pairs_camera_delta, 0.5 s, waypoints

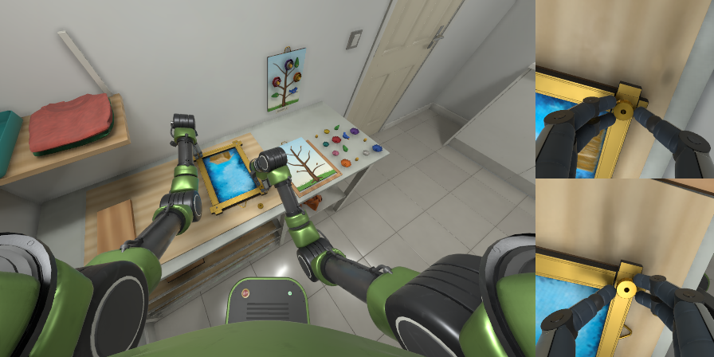R -29 32 807, 3 60 80, 73 54 -42, 21, tips 0 -19 145, 12 19 147, -12 19 147. L -365 -126 917, 2 60 80, -60 -63 49, 20, tips 0 19 144, 12 -18 146, -12 -18 146. Base. Head 0 55. Camera 1538, 0 -57 -82

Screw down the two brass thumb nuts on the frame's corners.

R: position x=+0 y=+1 z=+0 rotation rx=+0.3 ry=-38.4 rz=-54.8 grip=+10 thumb thumb_x=+0 thumb_y=-4 thumb_z=+0 index index_x=+0 index_y=+5 index_z=+0 middle middle_x=+0 middle_y=+4 middle_z=+0 | L: position x=+0 y=+1 z=+0 rotation rx=+0.1 ry=-38.6 rz=-54.7 grip=+8 thumb thumb_x=+0 thumb_y=+4 thumb_z=+1 index index_x=+0 index_y=-4 index_z=+0 middle middle_x=+0 middle_y=-5 middle_z=+0 | base forward=+0 left=+0 turn_left=+0.0 | head pan=+0.0 tilt=-0.1
